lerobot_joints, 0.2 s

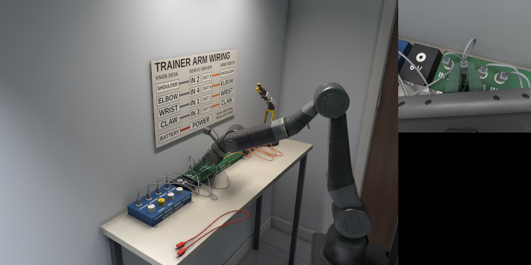R joints -3 22 90 -3 22 3, 657 -38 882, 71 2 -70, 3 -100 1, 11. Torso joints 221. Base. Camera 247 1079 1463, 32 -89 -34, -94 -33 -1
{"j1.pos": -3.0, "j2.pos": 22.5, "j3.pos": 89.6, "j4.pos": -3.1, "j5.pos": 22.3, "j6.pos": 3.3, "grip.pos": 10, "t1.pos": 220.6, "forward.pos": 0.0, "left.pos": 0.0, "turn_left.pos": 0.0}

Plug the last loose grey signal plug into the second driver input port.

{"j1.pos": -3.1, "j2.pos": 23.1, "j3.pos": 90.1, "j4.pos": -3.4, "j5.pos": 21.7, "j6.pos": 3.7, "grip.pos": 0, "t1.pos": 220.3, "forward.pos": -0.1, "left.pos": -0.1, "turn_left.pos": 0.0}
